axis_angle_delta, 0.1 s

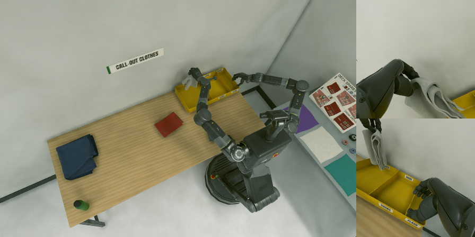R 590 -189 213, 13 32 -94, 98 9 17, 44, tips 15 17 124, 21 76 125, 4 76 126, -13 76 121, -27 78 109. L 778 126 291, 59 0 -81, -81 0 -59, 2, tips 10 -43 122, 21 -58 126, 3 -62 128, -13 -53 122, -28 -53 109. Base. Camera -196 828 1736, 40 -24 -88, -45 -89 4

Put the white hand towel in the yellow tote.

right position: 0.0 0.0 0.0; thumb: 0.0 0.0 0.0; index: 0.0 -0.1 0.0; middle: 0.0 0.0 0.0; ring: 0.0 0.0 0.0; little: 0.0 0.0 0.0
left position: -0.2 0.0 -1.7; rotation: -0.32 0.90 -0.30 0.1; gripper: 0.0; thumb: 1.0 -3.3 -1.9; index: -0.2 2.4 -1.1; middle: 0.2 1.8 -0.8; ring: 0.0 0.3 -0.1; little: 0.0 0.0 0.0
base: 0.0 0.0 0.0
